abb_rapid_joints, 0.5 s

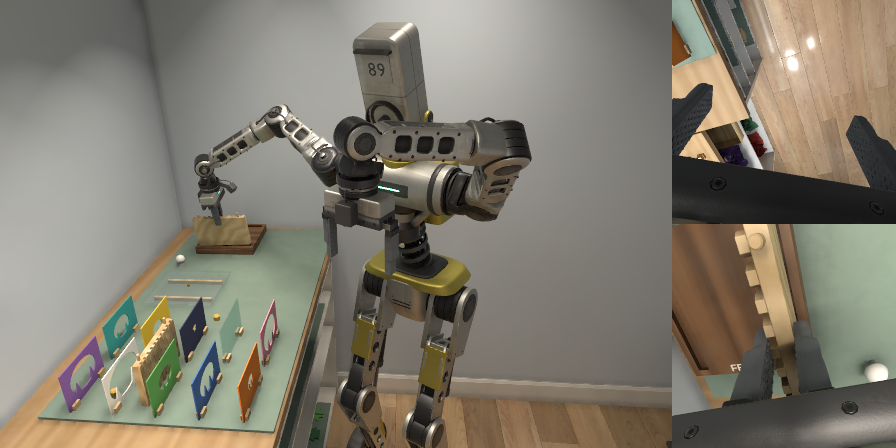R joints 51 118 -88 81 -73 67 -161, 94 -692 139, -16 -3 -99, 84 51 -16, 17. L joints 135 26 -121 66 -51 99 -147, 500 195 431, 0 0 -100, 0 100 0, 110. Torso joints 441. Base. Camera 1152 669 860, -71 -57 -41, -61 79 -4
T_ROB_R: MoveAbsJ [51.1,118.5,-88.2,80.9,-73.1,67.4,-161.0], vmax, fine, tool0;
T_ROB_R: g_MoveTo 17.5;
T_ROB_L: MoveAbsJ [134.5,25.5,-120.9,66.1,-50.9,99.1,-147.2], vmax, fine, tool0;
T_ROB_L: g_MoveTo 110.0;
Set_torso [441.0];
Set_base [0.0,0.0,0.0];

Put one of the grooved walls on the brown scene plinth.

T_ROB_R: MoveAbsJ [52.9,118.3,-89.6,78.8,-70.2,67.7,-164.3], vmax, fine, tool0;
T_ROB_R: g_MoveTo 0.0;
